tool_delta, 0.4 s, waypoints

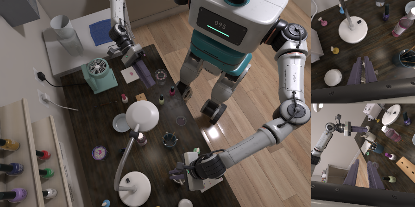R -53 748 424, 52 45 -73, -50 85 17, 26. L 40 877 53, -45 89 -4, -10 0 100, 10. Base. Camera 994, -4 91 40, 100 4 0

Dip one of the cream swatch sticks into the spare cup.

R493484503508499496500 L527500450500500500497 B500500500
